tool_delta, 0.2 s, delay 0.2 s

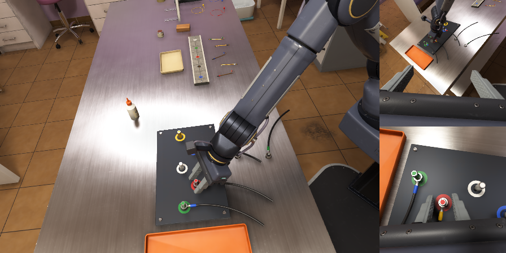R -50 627 299, -51 84 -18, -33 0 94, 34. L 356 346 134, -70 60 40, 68 36 64, 110. Camera 654, -8 78 63, 99 11 0

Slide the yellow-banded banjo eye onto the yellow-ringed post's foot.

R500500499500501500466 L500500500
